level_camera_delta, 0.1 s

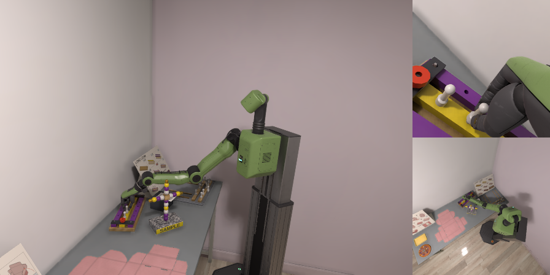R -421 823 1318, -7 100 -1, -99 -7 -11, 0, tips 15 37 124, 16 56 126, 6 45 63, -10 43 56. Base. Camera 895, 2 26 96, 100 -6 0

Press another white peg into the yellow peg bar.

R500515501500499500500t501510497i502489496m500500500r500500500 B500500500
